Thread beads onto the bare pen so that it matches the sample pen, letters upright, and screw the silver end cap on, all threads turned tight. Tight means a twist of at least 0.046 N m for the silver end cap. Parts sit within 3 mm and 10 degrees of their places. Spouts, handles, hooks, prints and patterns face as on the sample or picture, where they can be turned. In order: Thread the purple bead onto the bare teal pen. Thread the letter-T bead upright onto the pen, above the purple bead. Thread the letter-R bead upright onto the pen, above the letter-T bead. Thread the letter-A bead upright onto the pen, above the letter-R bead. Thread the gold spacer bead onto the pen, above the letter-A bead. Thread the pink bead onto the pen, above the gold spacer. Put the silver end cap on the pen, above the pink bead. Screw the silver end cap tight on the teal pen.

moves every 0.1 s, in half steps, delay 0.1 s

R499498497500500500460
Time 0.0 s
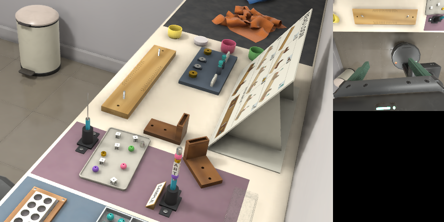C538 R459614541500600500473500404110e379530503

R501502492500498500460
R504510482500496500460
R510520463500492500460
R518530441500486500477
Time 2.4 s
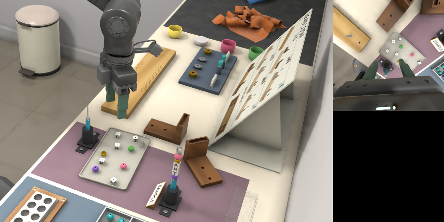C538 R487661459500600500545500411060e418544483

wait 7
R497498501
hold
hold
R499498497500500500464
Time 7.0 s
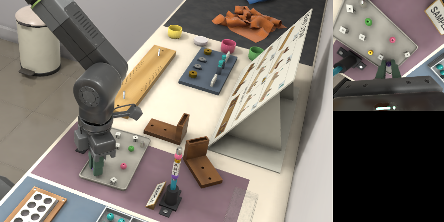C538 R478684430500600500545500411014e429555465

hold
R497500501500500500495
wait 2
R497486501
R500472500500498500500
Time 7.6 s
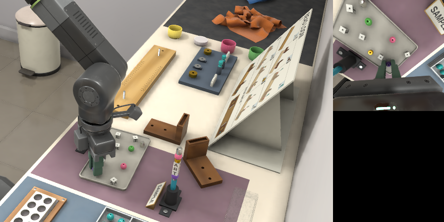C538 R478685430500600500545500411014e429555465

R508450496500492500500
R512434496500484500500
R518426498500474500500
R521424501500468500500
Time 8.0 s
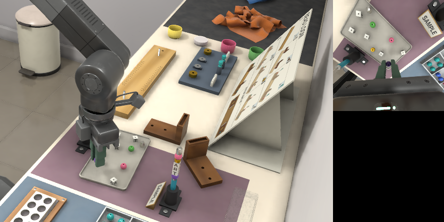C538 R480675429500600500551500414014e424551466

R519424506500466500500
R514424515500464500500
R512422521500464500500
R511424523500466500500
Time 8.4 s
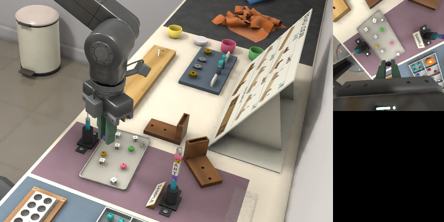C538 R484658431500600500572500430014e418546470

R509432522500470500500
R508438520500472500500
R507450515500478500500
R504462512500482500500
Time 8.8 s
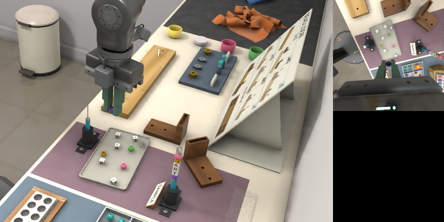C538 R486644435500600500585500447014e413542474

R502474507500488500500
R501484504500494500500
R499492502
hold
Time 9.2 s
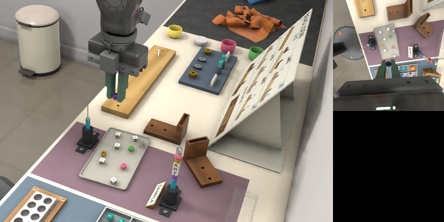C538 R488637437500600500591500458014e411541475

hold
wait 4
R491502508
R481504519
R465508534
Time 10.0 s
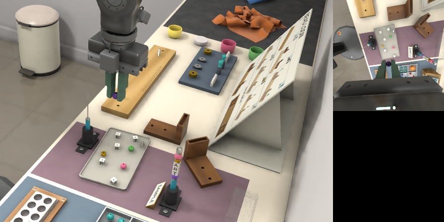C538 R487636438500600500591500458014e411541475

R455514546
R451516551
R452516549
R459512541
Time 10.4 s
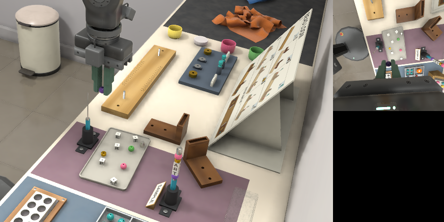C538 R480639445501600500591499459014e403537480

R468508531
R478506522
R485504514
hold
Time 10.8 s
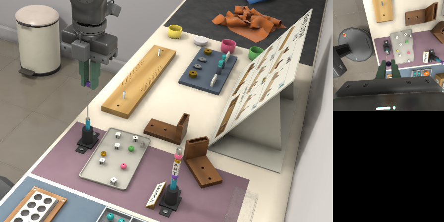C538 R472642454500600500591499459014e398534483

hold
hold
hold
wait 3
R497506501
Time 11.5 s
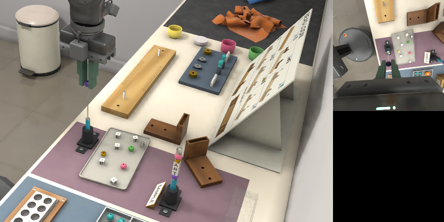C538 R471642455500600500591500458014e397534483

R497516503
R499520504
R499520502
R497518501
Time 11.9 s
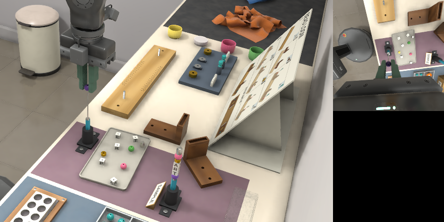C538 R471646455500600500591500458014e399534483

R497518501
R498528499
R498542499
R497550501
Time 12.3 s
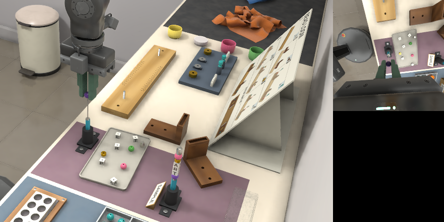C538 R470652455500600500591500458014e402536482

R497550501500498500500
R498546499
R498538499
R497526501
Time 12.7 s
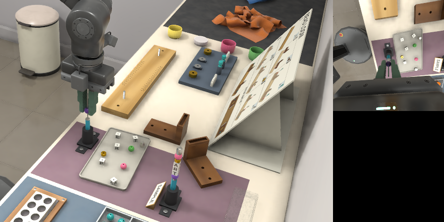C538 R470663455500600500591500459014e409539481

R499514502
R498506499
hold
hold
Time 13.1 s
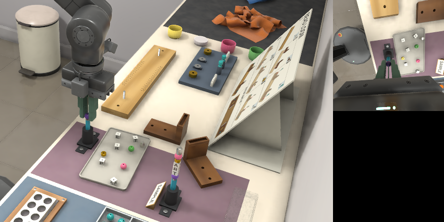C538 R470666455500600500591500459014e411540481

hold
R497498501500500500515
hold
hold
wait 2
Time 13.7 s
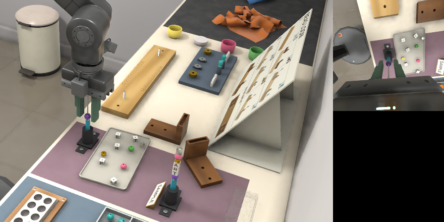C538 R470666455500600500591500459029e411540481

hold
hold
hold
R498486499
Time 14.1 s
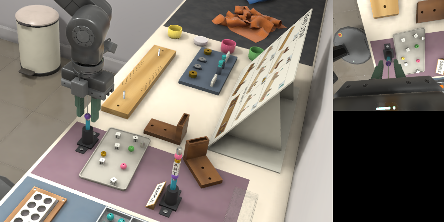C538 R470666455500600500591500459029e411540481

R497470501
R497444501
R502424501500498500500
R512416502500494500500
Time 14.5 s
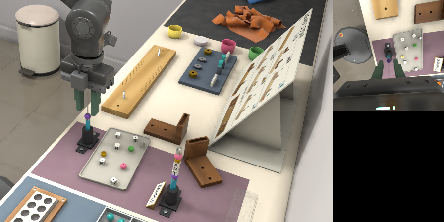C538 R470659455500600500591500459029e407538482

R526426505500488500494
R548466508500478500500
R564514509500470500494
R569546509500466500500
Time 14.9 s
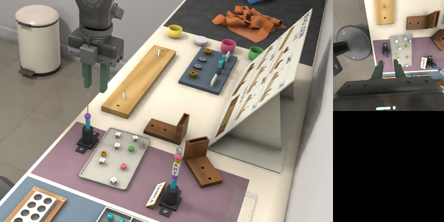C538 R477645456500600500595500469029e403536483

R564560505500464500497
R554570504501464498500
R548576502501464498500
R537574502501468498500
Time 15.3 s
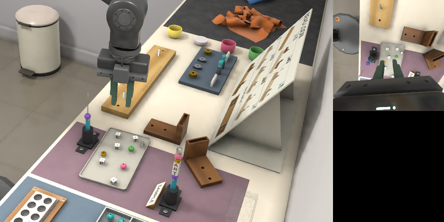C538 R491658458500600500600500495023e420545482

R528570503501472498500
R520558503500476500500
R514544503498482499500
R508530501499488497500
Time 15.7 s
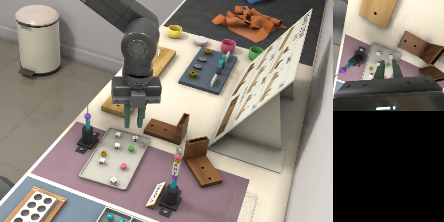C538 R498673458499600500598501518020e432555482

R504518501501492498500
hold
hold
R498498499
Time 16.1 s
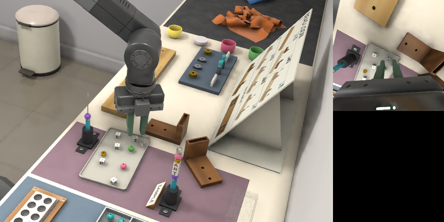C538 R500678459500600500597500524020e435557482

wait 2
R498504499
R498510499
R498516499
R498520499
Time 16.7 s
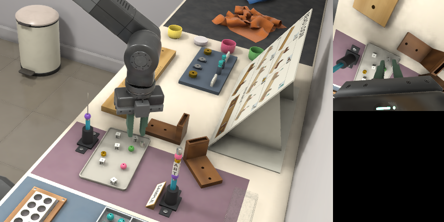C538 R500679458500600500597500524020e435558481

R498518499
R497512501
hold
R498502499
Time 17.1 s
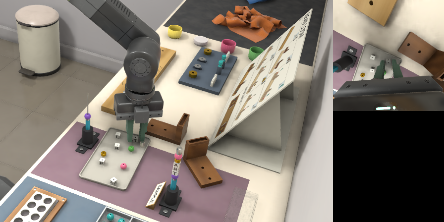C538 R500683458500600500597500524020e437560481

R500500500500500500494
hold
R498498499500500500494
hold
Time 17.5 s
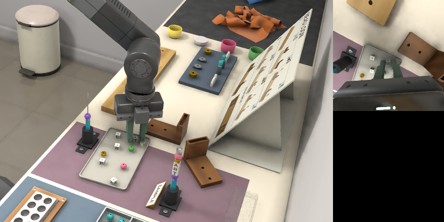C538 R500684459500600500597500524020e438560481

hold
R497498501500500500495
hold
R498498499500500500495
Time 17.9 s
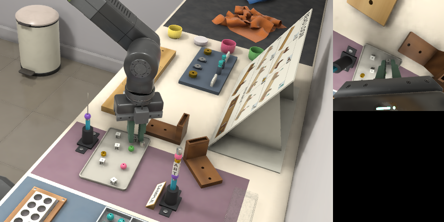C538 R500684458500600500597500524014e437560481

R500500500500500500496
hold
hold
hold
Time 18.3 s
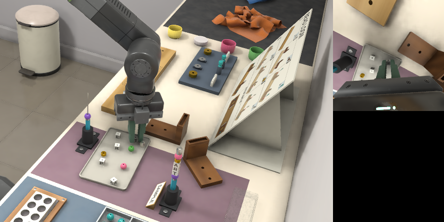C538 R500684458500600500597500524011e438560481

R498488499
R497474501
R492450499500506500500
R486430497500514500500
R474418495500522500500
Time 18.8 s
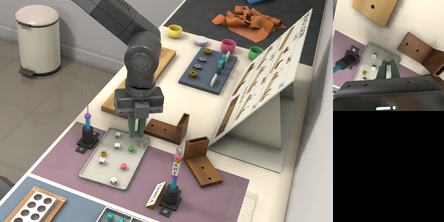C538 R500678459500600500597500523011e434557481

R464412494500528500500
R459410490500528500500
R455412489500528500500
R451418489500530500500
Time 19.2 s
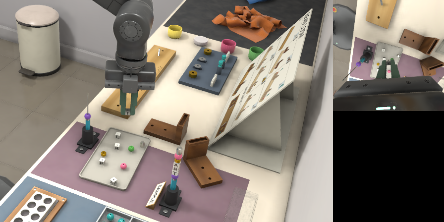C538 R494662457500600500600500506011e421546482

R444426491499530502500
R439444492499528502500
R438464496500526500500
R446482498500520500500
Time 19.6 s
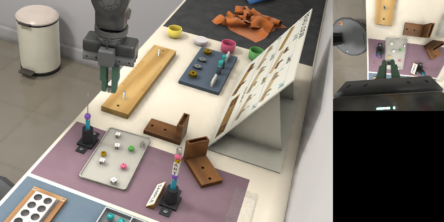C538 R481643455500600500598500481011e406538482

R456496500500516500500
R468502500500510500500
R480502502500506500500
R491500501
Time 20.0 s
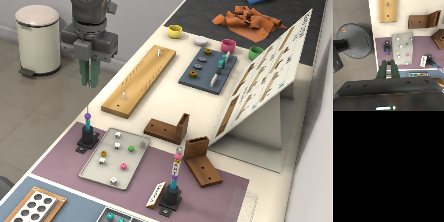C538 R472641454501600500595499469011e397534483

hold
hold
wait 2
R497508501
R497516501
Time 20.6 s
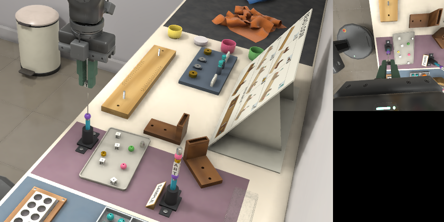C538 R470642455500600500595500467011e397534483

R498518499
R498518499
R498522499
R497526501
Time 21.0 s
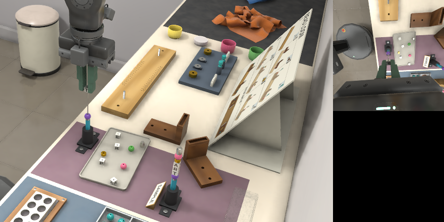C538 R470645454500600500595500467011e399535483

R499538502
R498548499
R498550499
R498542499
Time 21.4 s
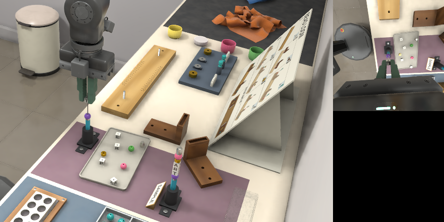C538 R470654455500600500595500467011e404537482

R497530501
R497516501
R497506501
hold
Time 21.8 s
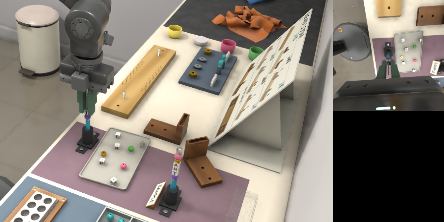C538 R470661455500600500595500467011e408539481

hold
R498498499500500500514
hold
hold
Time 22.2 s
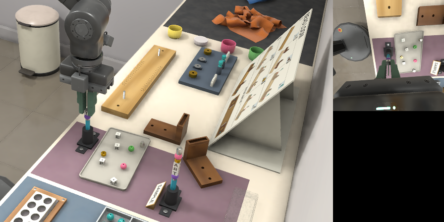C538 R470662454500600500595500467011e408539481

hold
hold
hold
hold
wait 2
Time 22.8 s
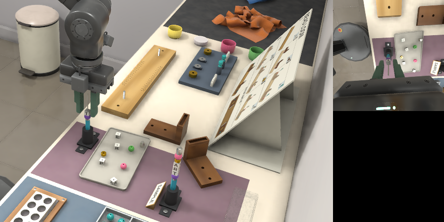C538 R470662454500600500595500467025e408539481

hold
R497486501
R497470501
R498444499
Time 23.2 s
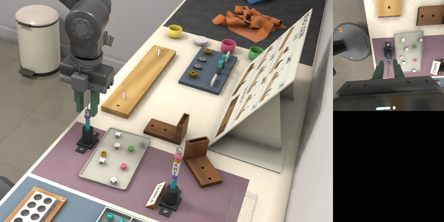C538 R470661454500600500595500467025e408539481

R503426497502498501497
R522434486510494497500
R543462473516488495500
R555510464523484495500
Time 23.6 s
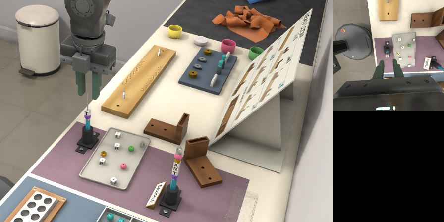C538 R472647453501600503595500469022e402536481

R554552466527482495500
R547580474528480493500
R537588485525482494500
R525584502523486495500
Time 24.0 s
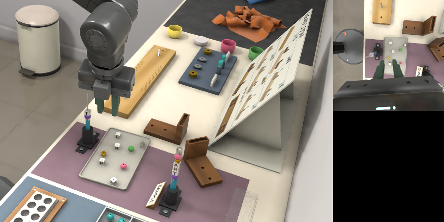C538 R484656446503597522599501483022e416545471

R517576518523488495500
R510560527518492498500
R504546527511496498500
R501528522507498498500
